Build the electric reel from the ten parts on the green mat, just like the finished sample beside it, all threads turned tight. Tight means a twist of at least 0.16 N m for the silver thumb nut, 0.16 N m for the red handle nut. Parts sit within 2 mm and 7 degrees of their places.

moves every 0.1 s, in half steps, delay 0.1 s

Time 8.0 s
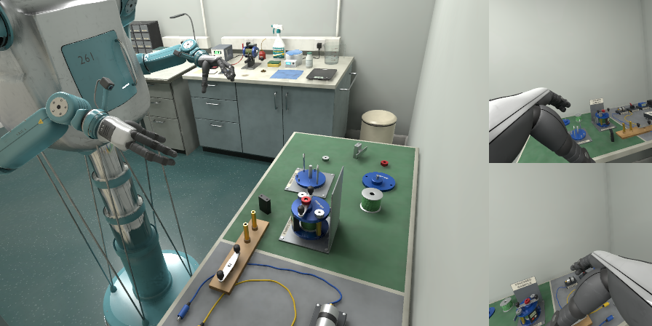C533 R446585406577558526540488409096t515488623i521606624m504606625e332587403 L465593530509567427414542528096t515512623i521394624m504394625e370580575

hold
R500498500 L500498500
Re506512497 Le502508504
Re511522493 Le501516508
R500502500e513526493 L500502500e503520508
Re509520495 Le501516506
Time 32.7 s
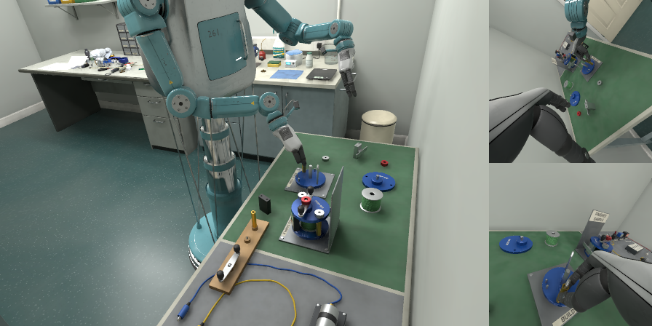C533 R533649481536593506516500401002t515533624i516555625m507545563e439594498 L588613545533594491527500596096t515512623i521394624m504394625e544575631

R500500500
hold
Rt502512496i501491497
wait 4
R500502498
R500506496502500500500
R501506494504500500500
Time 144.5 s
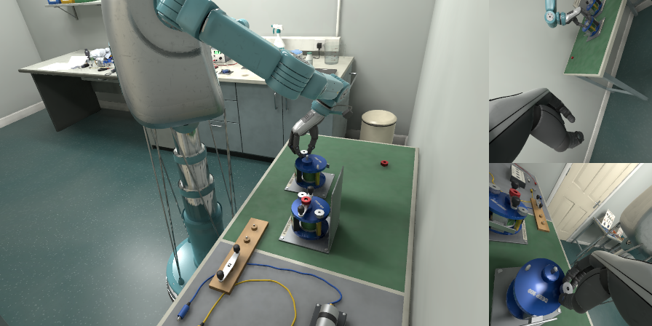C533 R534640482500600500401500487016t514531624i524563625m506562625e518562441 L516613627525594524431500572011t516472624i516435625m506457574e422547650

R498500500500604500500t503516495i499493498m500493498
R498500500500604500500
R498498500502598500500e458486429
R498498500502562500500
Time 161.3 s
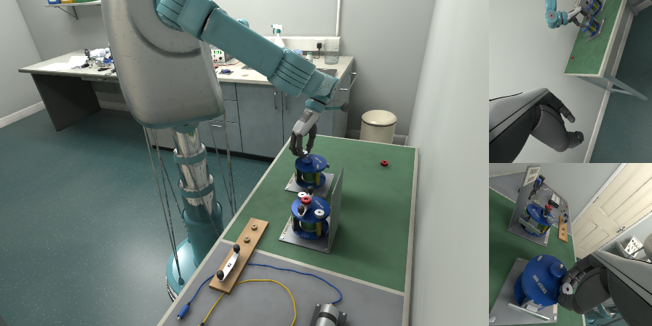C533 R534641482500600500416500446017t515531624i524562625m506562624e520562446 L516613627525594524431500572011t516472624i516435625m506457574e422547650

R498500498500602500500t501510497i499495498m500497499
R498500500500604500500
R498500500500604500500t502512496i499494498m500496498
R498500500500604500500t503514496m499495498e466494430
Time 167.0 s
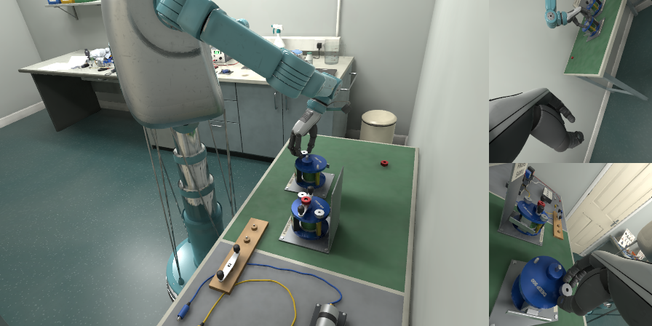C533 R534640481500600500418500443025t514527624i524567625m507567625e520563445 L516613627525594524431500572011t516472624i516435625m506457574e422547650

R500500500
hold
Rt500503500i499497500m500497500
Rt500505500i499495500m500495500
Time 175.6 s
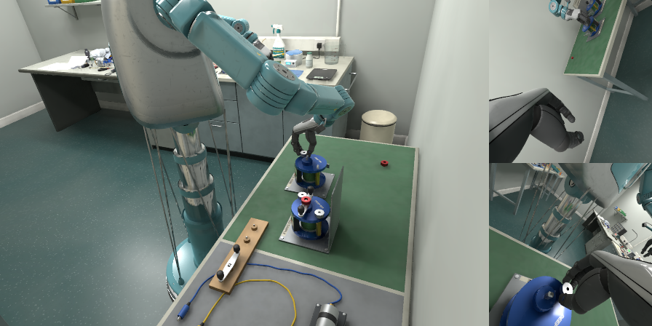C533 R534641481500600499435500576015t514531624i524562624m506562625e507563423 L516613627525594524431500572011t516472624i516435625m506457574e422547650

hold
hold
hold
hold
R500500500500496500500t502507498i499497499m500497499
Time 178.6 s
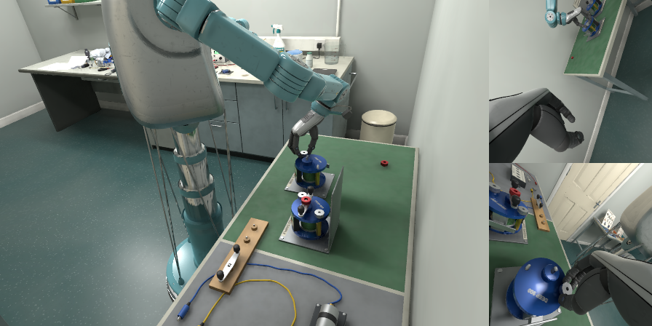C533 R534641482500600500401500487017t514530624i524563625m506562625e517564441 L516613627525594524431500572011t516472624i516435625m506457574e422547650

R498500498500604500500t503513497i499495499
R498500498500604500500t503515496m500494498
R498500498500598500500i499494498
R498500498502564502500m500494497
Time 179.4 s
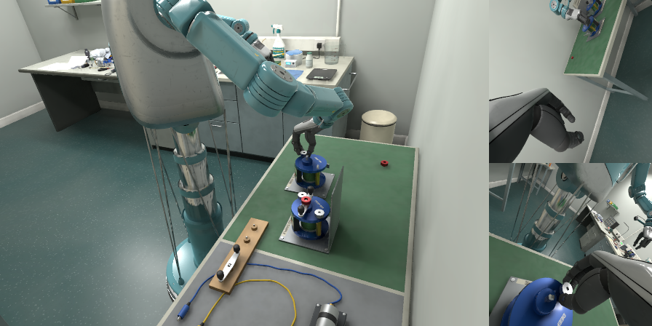C533 R534641482500600500439500579016t514531624i523562625m506562624e506563421 L516613627525594524431500572011t516472624i516435625m506457574e422547650

R498498500500496500500t503511497i499496499m499495498
R498498500500486500500t501504499i500499499m500498499
R498500500500450500500t500499500i500501500m500501500
R498500500500414500500t500499500i500501500e543504561
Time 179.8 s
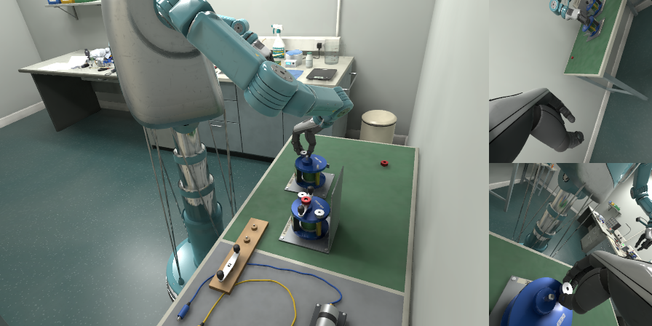C533 R534641482500600500436500577016t514531624i523563625m506562624e506563422 L516613627525594524431500572011t516472624i516435625m506457574e422547650

R498498500500396500500t500498500i500502500m500502500
R500498500500392500500t500498500i500503500m500502500
R500500502500390500500i500501500m500502500
R500500502498390500500
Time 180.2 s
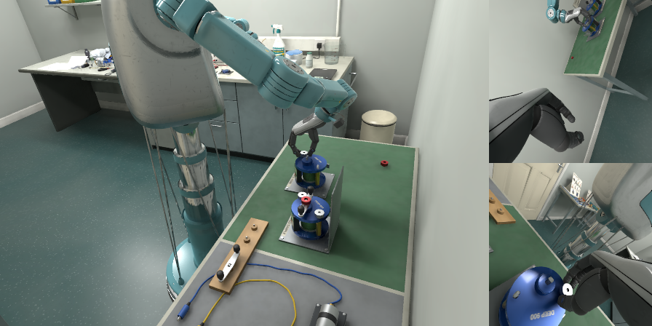C533 R534641481500600500402500518022t514528624i523565625m506564624e515564435 L516613627525594524431500572011t516472624i516435625m506457574e422547650

R500498502498392500500
R502498500500400500500
R502500500500436500500
Rt500499500i500501500m500501500
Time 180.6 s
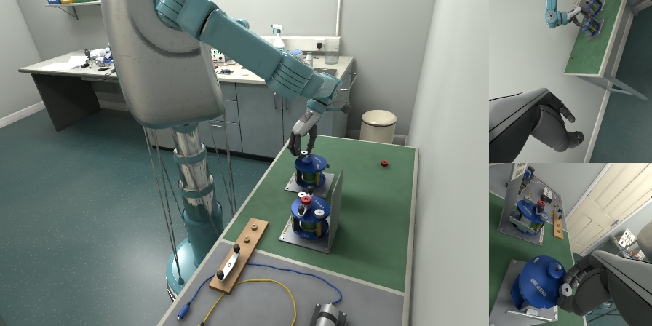C533 R534640481500600500418500443023t514527624i523565625m506565625e519563445 L516613627525594524431500572011t516472624i516435625m506457574e422547650

Ri500502500m500502500
R500500500500500500500t501499500
Ri500502501m500501501
Rt501503500i500500501m500498501
Rt500505500i500497500m500496500
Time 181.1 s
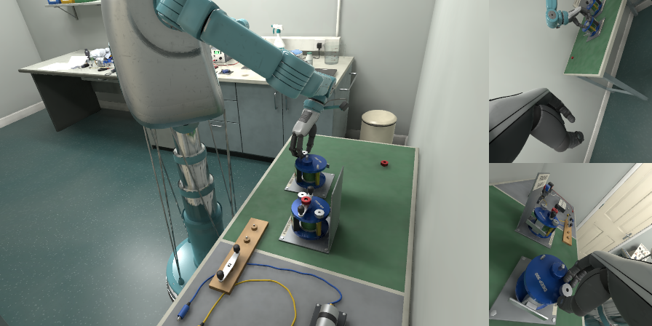C533 R534640481500600500424500435026t515526624i523567625m506567625e519563446 L516613627525594524431500572011t516472624i516435625m506457574e422547650

R500502500500502500500i500495500m500495500
R498502500500504500500t500499500i500495500m500495500
R498502500500506500500i500496500e504496500
R500500500500510500500t501506499i500499500m500498499
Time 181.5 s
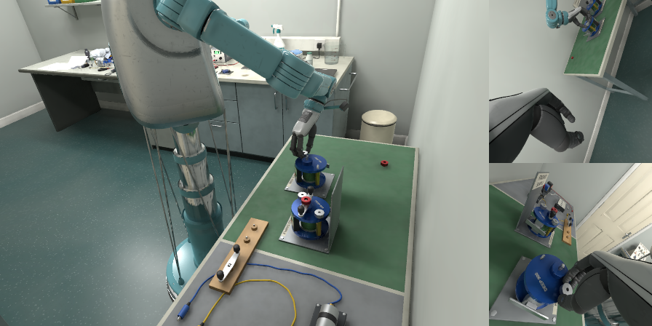C533 R534641482500600500423500436019t515529624i523563625m506563626e519563446 L516613627525594524431500572011t516472624i516435625m506457574e422547650

R500500500500522500500t501513497i500497499m500497498
R500500500500554500500t501516496i499496498m500495497
R500500498500584500500i499495498m500494497
R498500498500600500500t502515496i499494498m499493497
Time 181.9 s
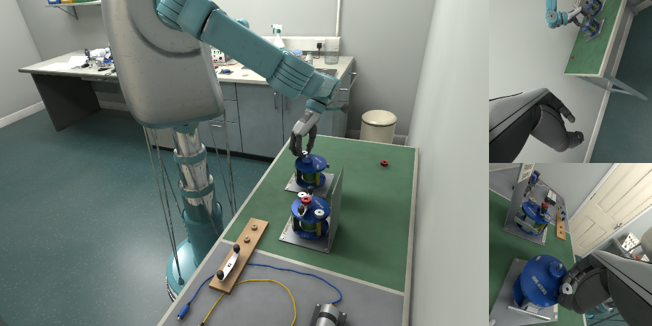C533 R534641482500600500412500453016t515530624i524562625m506562625e519563445 L516613627525594524431500572011t516472624i516435625m506457574e422547650

R498500498500604500500
R498500500500604500500t503515495
R498500500500604500500e465494432
R498500500500604500500
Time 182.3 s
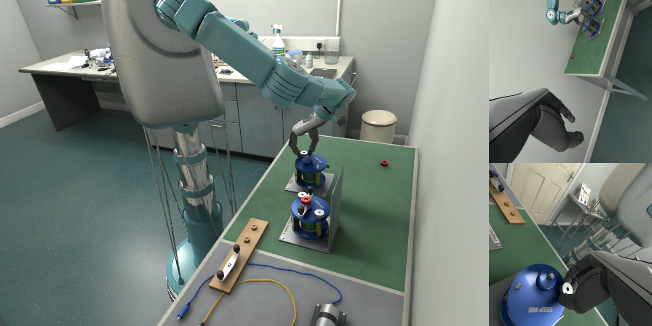C533 R534641482500600500403500525016t514531624i524562625m506561625e514565434 L516613627525594524431500572011t516472624i516435625m506457574e422547650

R498500500502598500500
R498500500502562500500
R498498500502524500500
hold
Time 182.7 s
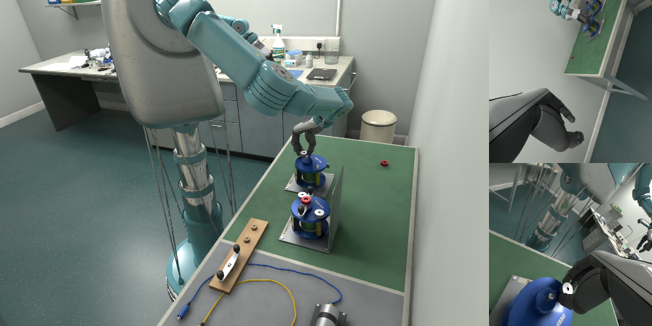C533 R534641481500600500438500578015t514531624i524562625m505561625e506563422 L515613627525594524431500572011t516472624i516435625m506457574e422547650

R498500500500500500500
Rt502511497i499495498m500495498
R498498500500496500500t501504499i500498499m500498499
R498498500500484500500t500499500i500501500m500501500
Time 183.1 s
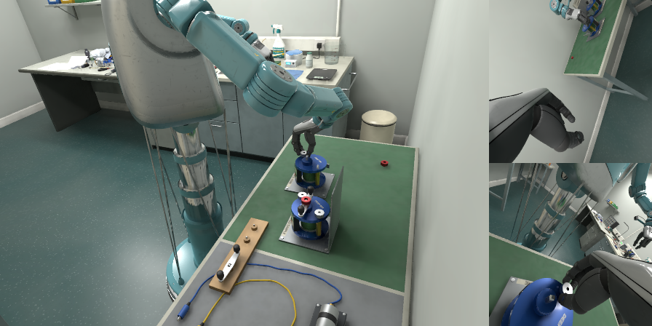C533 R534641481500600500439500579016t514531624i524562625m505561625e506563421 L516613627525594524431500572011t516472624i516435625m506457574e422547650

R498500500500450500500t500499500i500501500m500501500
R500500500500414500500t500499500i500502500m500502500
R502498502500396500500t500498500i500503500m500502500
R502498502500392500500t500498500m500503500e546498574
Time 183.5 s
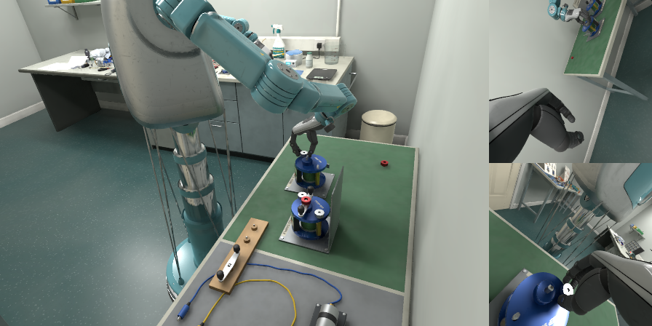C533 R534641481500600500411500546020t515528624i524564625m505564625e510564428 L516613627525594524431500572011t516472624i516435625m506457574e422547650

R500498500498390500500m500502500
R500498500498390500500i500501500
R500500500500392500500i500501500m500501500
R500500500500400500500i500501500m501501500
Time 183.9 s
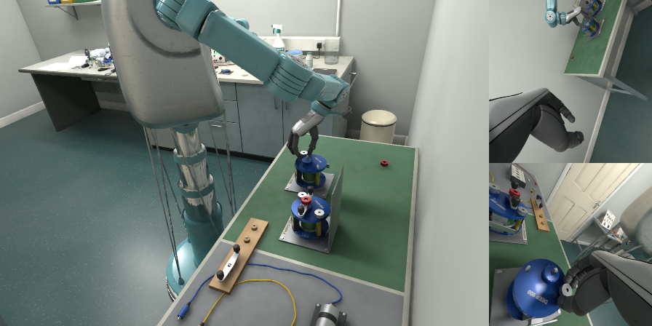C533 R534641481500600500405500468024t514527624i524566625m505566625e518564442 L516613627525594524431500572011t516472624i516435625m506457574e422547650

R500500502498436500500m501501500
Rt500499500i500501500
R500500500500498500500m500501500
hold
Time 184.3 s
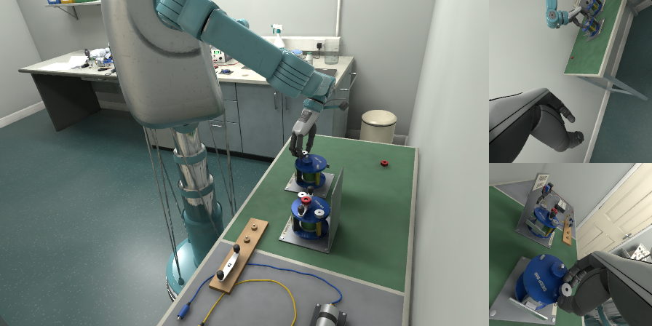C533 R534640482500600499424499435026t514526624i524567625m506567625e520563447 L516613627525594524431500572011t516472624i516435625m506457574e422547650

Rt501502500i500499500m500498500
Rt501504500i500497500m500496500
R500502500m500496500
R500502500500502500500t500504500i500497500m500496500
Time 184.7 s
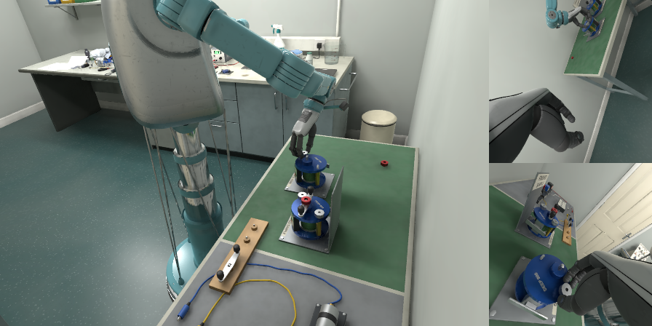C533 R534640482500600500424500435022t515528624i524565625m506565625e520563446 L516613627525594524431500572011t516472624i516435625m506457574e422547650

R500502500500506500500t500499500i500497500m500496500
R500502498500512500500t500498500i500497500
R500502498500522500500t500501500i500501501m500499500
R500500500500554500500t501509498i499499500m500498499
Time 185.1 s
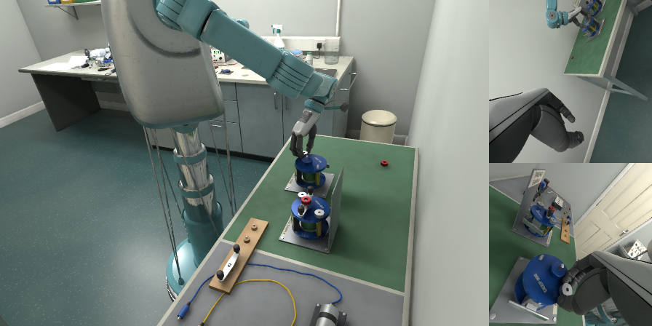C533 R534641481500600500420500440019t515527624i524562625m506562625e519563446 L515613627525594524431500572011t516472624i516435625m506457574e422547650

R500500500500584500500t501511498i499498499m500496498
R500500498500600500500t501509498e485500458
R498500498500604500500t502509498i500497499m500495498
R498500498500606500500t502511497
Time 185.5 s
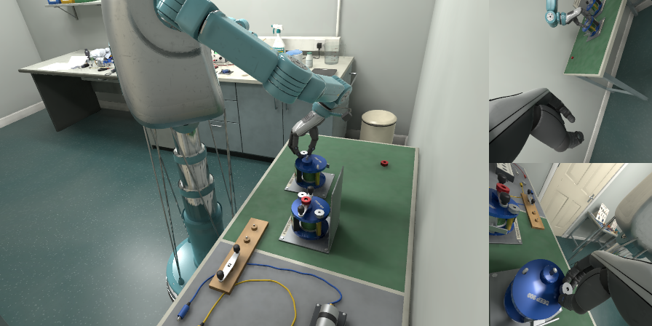C533 R534641482500600500400500497017t514530624i523563625m506562625e517564441 L516613627525594524431500572011t516472624i516435625m506457574e422547650

R498500498500606500500t502512497i499496499m500494498
R498500498500604500500t503514496i499495499m499493497
R498500500500598500500t503515495i499495498e458488429
R498500500500562500500m499492496
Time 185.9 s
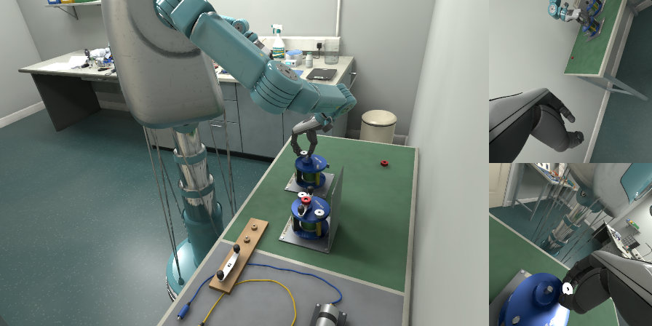C533 R534641482500600499425500566016t514531624i523562625m506562625e509564427 L516613627525594524431500572011t516472624i516435625m506457574e422547650

R498498500502524500500t503516495i499493498m500491496
hold
hold
R498498500500496500500t502512497i499495499m500493498
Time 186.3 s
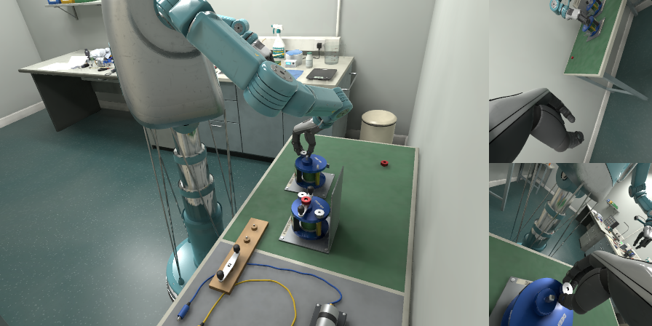C533 R534641482500600500439500580015t514531624i523562625m506561625e506563421 L516613627525594524431500572011t516472624i516435625m506457574e422547650

R498498500500486500500t501504499i500499499m500498499
R498498500500450500500t500499500i500501500m500501500
R498500500500412500500i500501500
R500500500500394500500t500499500i500502500m500502500
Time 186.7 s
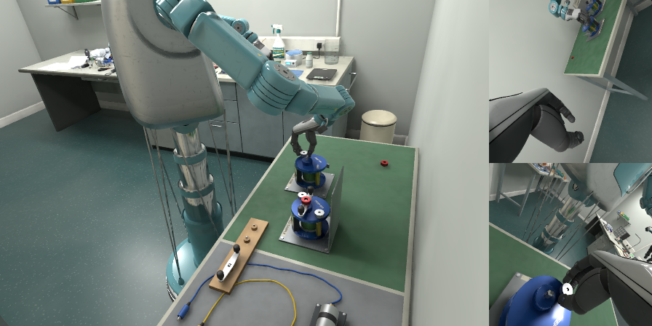C533 R534641481500600500422500562019t514529624i523563625m506563625e508563424 L516613627525594524431500572011t516472624i516435625m506457574e422547650

R502498502500392500500t500499500i500503500m500502500
R500498502498392500500t500498500m500502500
R500498500498392500500e532492558
R500500500500392500500
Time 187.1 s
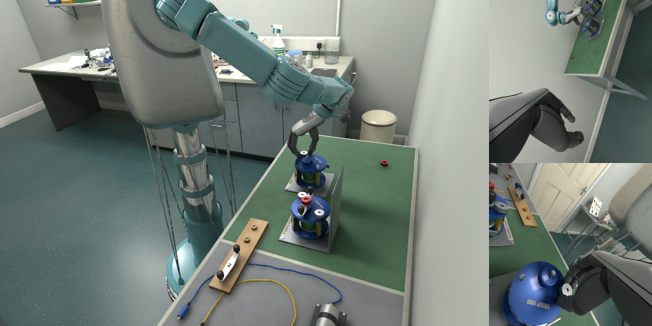C533 R534641481500600500401500488023t515527624i523566625m506565625e516565439 L516613627525594524431500572011t516472624i516435625m506457574e422547650

R502500500500398500500
R500500502498436500500i500501500m500502500
R500498502500476500500
Ri500501500m500502500
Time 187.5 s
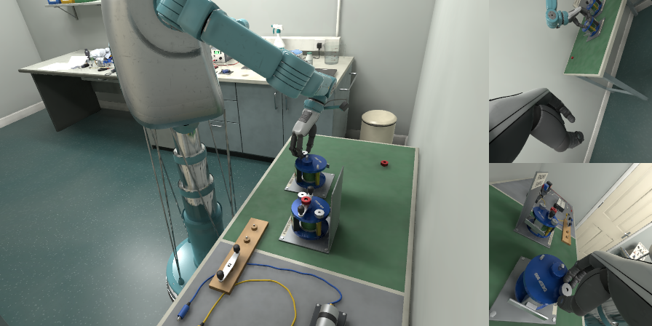C533 R534641482500600500424499435025t515527624i523566625m506566625e520563446 L516613627525594524431500572011t516472624i516435625m506457574e422547650

hold
R500502500t501503500i500499500m500497500
Rt501508500i500493500m500491500
R500502500500502500500t501503500i500496501m500498500
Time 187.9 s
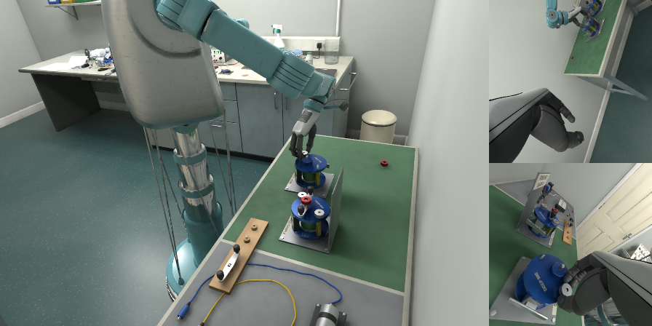C533 R534641482499600500424500435023t515528624i523566625m506566625e520563446 L516613627525594524431500572011t516472624i516435625m506457574e422547650

R500500500500504500500t501506499i500499500m500499499
R498502500500506500500t502516495i499496498m500496497
R498502498498510500500t502522492i499493496m499492496
R498502498498522500500t502517494i499494497m500494497
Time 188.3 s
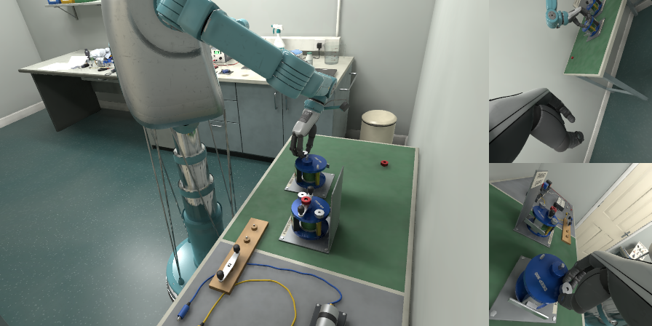C533 R534641482500600500422500437016t515531624i523563625m506563624e520563446 L516613627525594524431500572011t516472624i516435625m506457574e422547650

R498500498500554500500t502519493i499493498m500493497
R496500498500586500500t503521492i499491498m500492497
R496500498500604500500t503522491i498491497
R496500498500608500500e476500445
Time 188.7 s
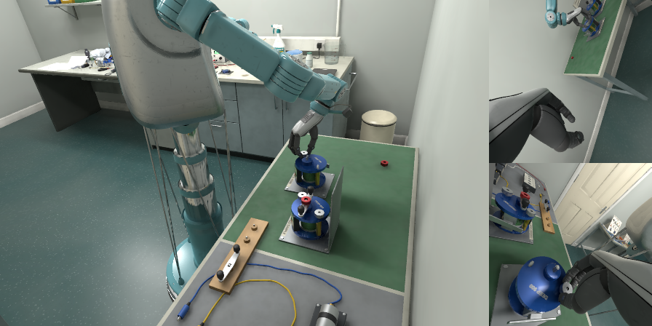C533 R534641482500600500403500478015t515532624i524562625m506562624e518564443 L516613627525594524431500572011t516472624i516435625m506457574e422547650

R496500498500608502500
R496500500500600502500
R498500500500564500500
hold
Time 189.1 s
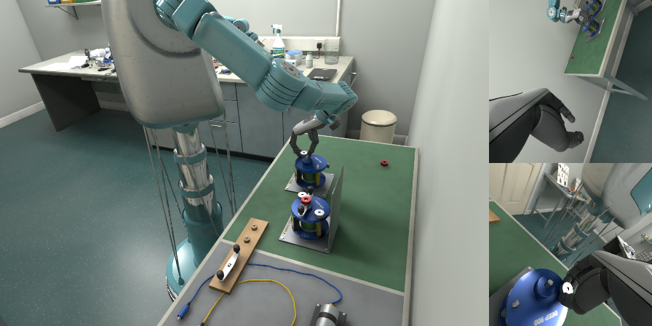C533 R534641481500600499412500548015t515532623i523563624m506562624e512564431 L516613627525594524431500572011t516472624i516435625m506457574e422547650

hold
hold
R496500500502542500500
R496500500502576500500
